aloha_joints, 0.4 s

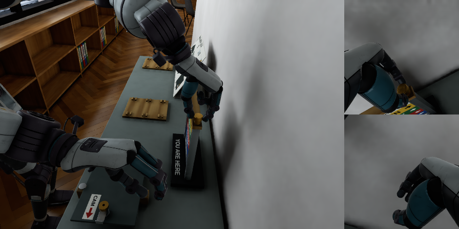R joints 15 105 -40 122 -24 -56 133, 579 -624 275, 59 -27 -76, 69 -32 65, 29, tips 21 33 153, 30 83 154, 6 83 155. L joints 104 -17 -94 59 57 -72 71, 735 -419 308, -1 0 -100, -98 19 1, 9, tips 18 -38 153, 26 -79 155, 9 -56 87. Torso joints 532. Base. Camera 555 -896 663, 17 79 -58, 98 -16 7
[1.817, -0.288, -1.637, 1.029, 0.994, -1.261, 1.240, 0.07, 0.018, -0.038, 0.153, 0.026, -0.079, 0.155, 0.009, -0.056, 0.087, 0.257, 1.833, -0.704, 2.138, -0.422, -0.981, 2.316, 0.25, 0.021, 0.033, 0.153, 0.030, 0.083, 0.154, 0.006, 0.083, 0.155, 0.532, 0.000, 0.000, 0.000]

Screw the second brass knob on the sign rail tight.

[1.817, -0.288, -1.637, 1.028, 0.994, -1.261, 1.239, 0.00, 0.011, -0.054, 0.151, 0.034, -0.063, 0.152, 0.009, -0.056, 0.086, 0.257, 1.832, -0.703, 2.137, -0.422, -0.981, 2.315, 0.24, 0.022, 0.033, 0.153, 0.030, 0.083, 0.154, 0.006, 0.083, 0.155, 0.532, 0.000, 0.000, 0.000]
